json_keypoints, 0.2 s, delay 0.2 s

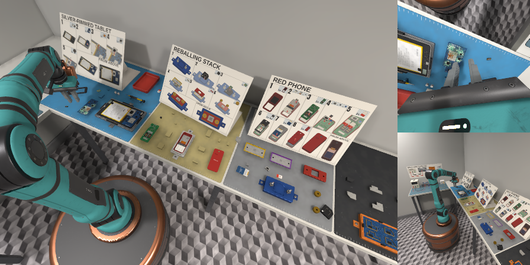R 308 409 80, 1 -1 -100, -72 70 -1, 23. Camera 108 -433 780, 49 29 -82, 58 -81 6
{"arm": {"points": [307.2, 410.5, 199.6, 323.4, 394.2, 79.8, 292.5, 424.4, 79.3]}}

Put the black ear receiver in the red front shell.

{"arm": {"points": [281.1, 490.5, 160.3, 294.9, 473.4, 40.4, 266.7, 506.0, 40.2]}}
